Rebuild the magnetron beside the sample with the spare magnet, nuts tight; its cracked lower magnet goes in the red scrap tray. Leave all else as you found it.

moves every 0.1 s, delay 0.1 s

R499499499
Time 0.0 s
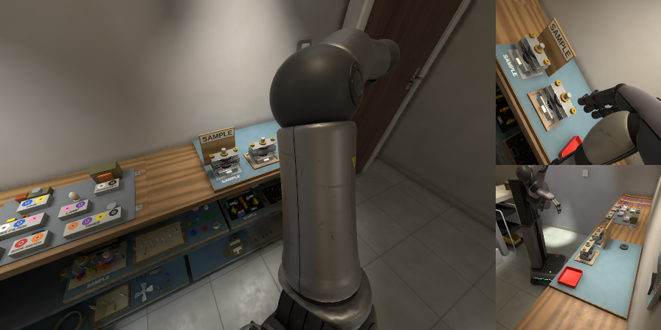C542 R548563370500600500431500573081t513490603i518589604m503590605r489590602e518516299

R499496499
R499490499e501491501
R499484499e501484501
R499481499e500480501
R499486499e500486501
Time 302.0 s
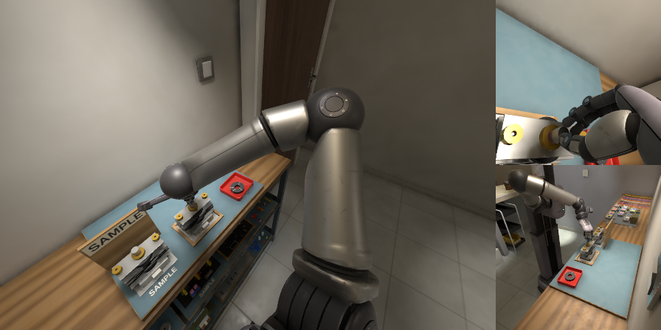C542 R458607334500600500472500596006t513530604i520548605m506547605r492534555e534531316

R499505499t500503499i500498500m500499500
R499505499t500506498i500497499m499498499r500500498
R500506499t501510497i499495499m499497499
Ri499496498r500500497
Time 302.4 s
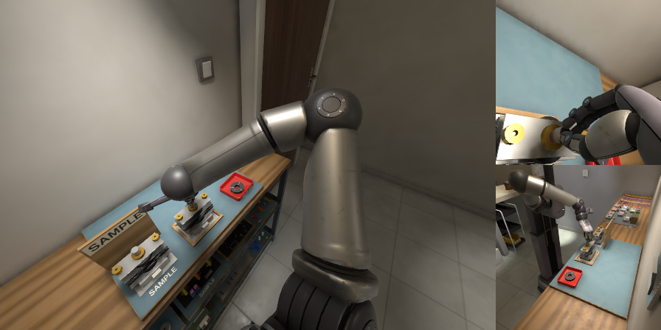C542 R458608334500600500472500596000t512532604i520546605m505544603r492534554e533531317

hold
R500505500r500500498
Rr500500498
hold
Rr500500498
R500504500i499495499
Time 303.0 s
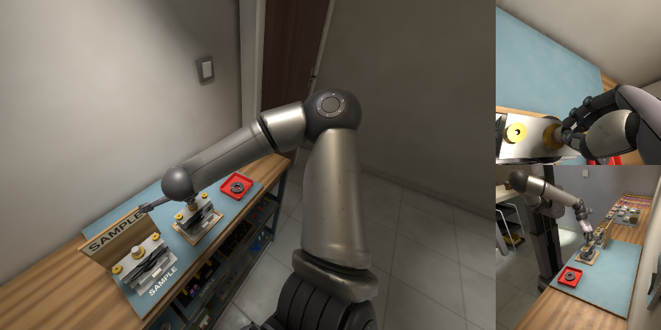C542 R458608334500600500472500596000t512534603i520547605m505543603r492534550e533531317

R500498500t501502499i500499500m501504501r500501500
R500491500t501498500i500502500m501506501r500500503
R500482500t500485501i501513500m501517502r500499505
R501474499t500475501i500522500m500523501r500500505
R509466498t500471501i500526500m500526501r500500503
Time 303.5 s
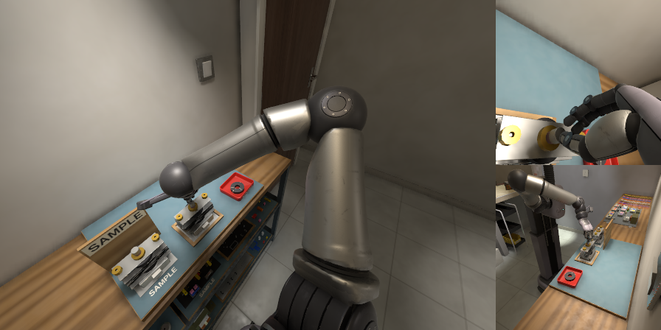C542 R458604334500600500472500596013t513528604i520553605m506553605r492534553e534530316

R518459497t500480500e533500492
R527456496i500510500e544514499
R531458495e545527505
R529467496e537531508
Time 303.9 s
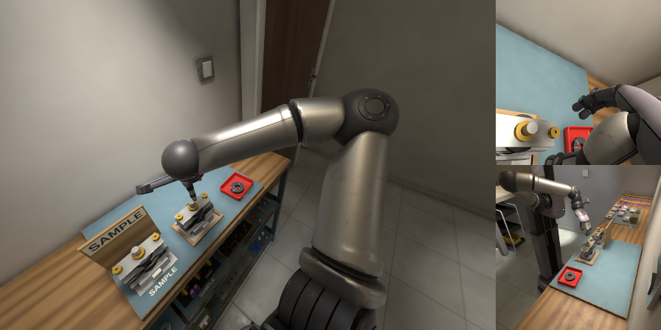C542 R465591334500600500472500596059t513504604i520575605m505575605r492534555e544531314

R523477497e527526506
R514488498e515516504
R506495498
hold
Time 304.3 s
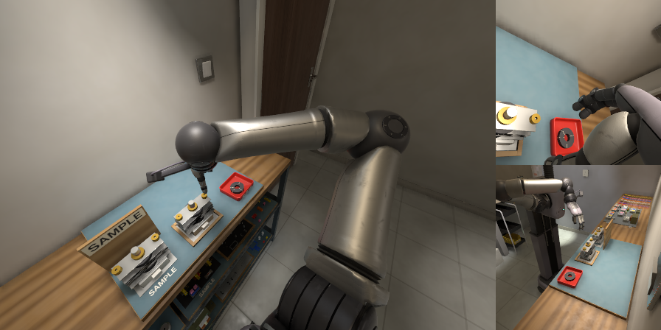C542 R473583333500600500472500596060t513503604i520576605m505575605r492534555e555540316

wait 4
R498499500
hold
hold
R499500499
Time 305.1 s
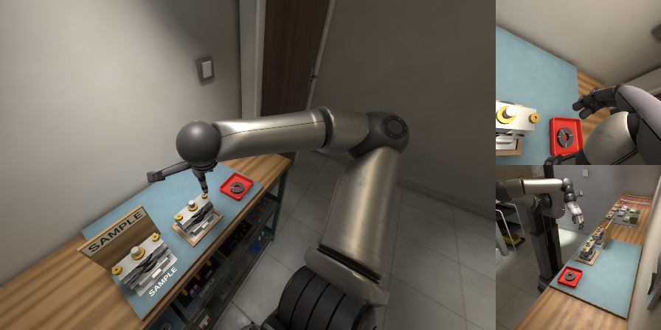C542 R472583333500600500472500596060t513503604i520576605m505575605r492534555e555540316

hold
hold
hold
hold
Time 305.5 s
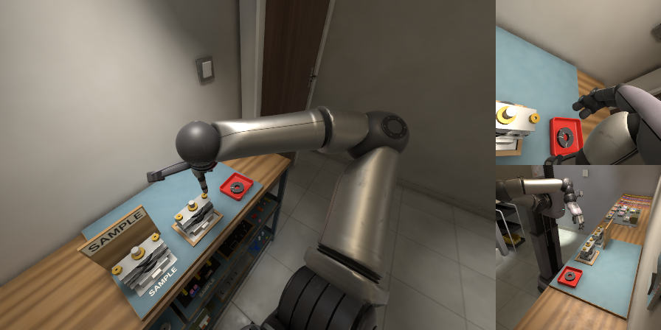C542 R472583333500600500472500596060t513503604i520576605m505575605r492534555e555540316

hold
hold
hold
hold
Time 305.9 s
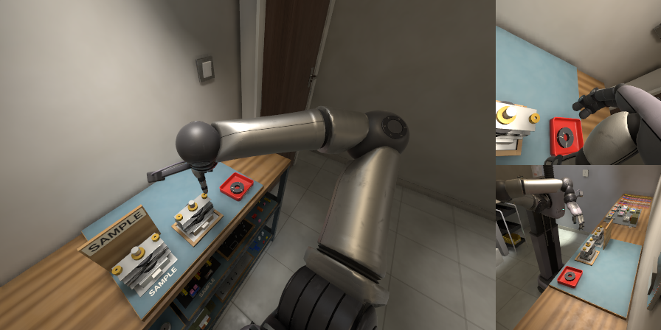C542 R472583333500600500472500596060t513503604i520576605m505575605r492534555e555540316

done
